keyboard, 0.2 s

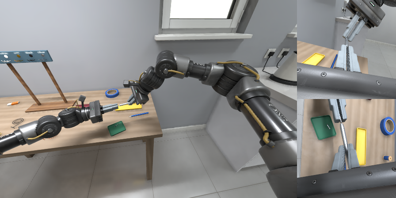R -98 353 463, -57 79 25, -34 -50 80, 9. L -173 363 437, 92 -1 39, 39 9 -92, 4. Camera 516, 0 58 81, 100 0 0

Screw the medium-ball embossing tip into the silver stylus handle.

R> x9 L> r1 i22 j9 x4
